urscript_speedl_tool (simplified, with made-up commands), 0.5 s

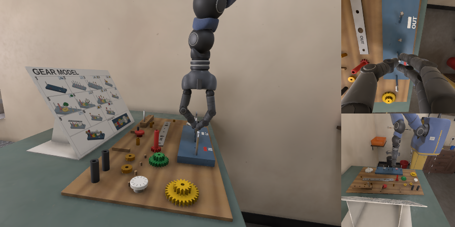R 101 162 554, 6 100 4, 99 -5 -13, 0, tips 0 -9 176, 15 12 179, -15 6 176. Base. Camera 272, 1 24 97, 100 -6 0

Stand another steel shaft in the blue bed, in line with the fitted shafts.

speedl(in_tool([-0.001, -0.003, 0.024, 0.00, 0.00, 0.00]), a=5)
rq_move(255)
set_thumb([0.000, 0.000, 0.000])
set_index([0.000, 0.000, 0.000])
set_middle([0.000, 0.000, 0.000])
set_base([0.000, 0.000, 0.000])
